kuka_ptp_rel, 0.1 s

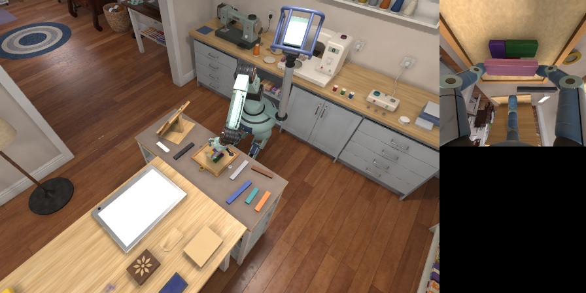R joints -21 23 97 -32 64 69, 454 69 935, 1 -45 -90, 87 -44 23, 82, tips 0 -57 147, 44 27 147, -34 20 146. Torso joints 210. Base. Camera 1125 691 2126, -47 -41 -79, -66 76 0

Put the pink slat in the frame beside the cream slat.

GRIP(66.8)
SET_base({forward 0.0, left -15.2, turn_left -0.01})
